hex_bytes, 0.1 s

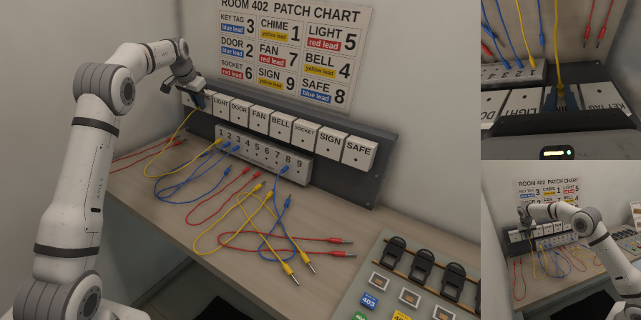R -132 433 1047, 26 91 33, -78 0 62, 14. Camera 608, 1 53 85, 100 -2 0

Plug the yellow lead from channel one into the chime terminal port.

800800800800800800C47
